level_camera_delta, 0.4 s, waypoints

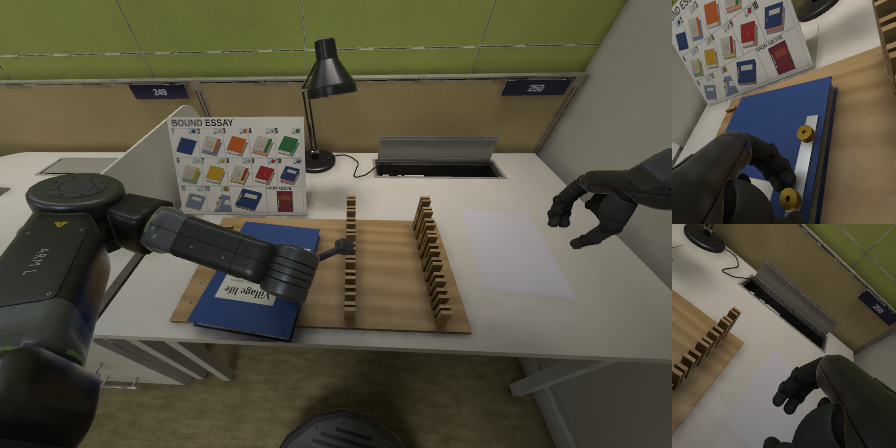R 365 295 262, 0 100 0, 5 0 100, 30, tips 15 25 124, 24 69 125, 7 69 126, -10 40 66, -21 39 59. L -108 494 293, 1 100 0, 49 0 -87, 26, tips 15 -26 124, 24 -67 125, 7 -68 125, -10 -40 66, -21 -39 60. Base. Head 13 40. Camera 559, -2 72 69, 100 3 0

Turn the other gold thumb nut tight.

R501500500500500500501t500500500i500500500m500499500r500500500l500500500 L500500500499423502491t500496500i499504500m500506500r500499500l500501500 B500500500 E500500
